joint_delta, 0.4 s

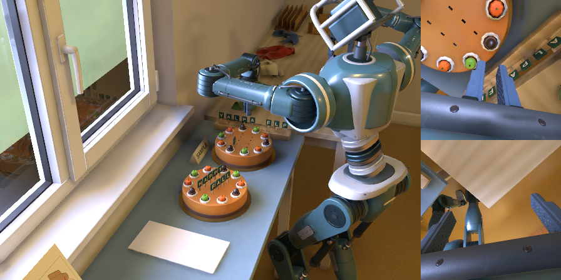R joints 119 75 -93 121 -70 107 -131, 338 -319 304, 0 0 -100, 0 -100 0, 110. L joints 93 28 -98 99 -88 83 -44, 448 81 137, 0 0 -100, 90 -43 0, 18. Torso joints 374. Base. Camera -860 1300 1070, 67 -53 -51, -62 -78 -1

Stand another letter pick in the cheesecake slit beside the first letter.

R500500500500500500499500 L473397504373492491224500 B500500500
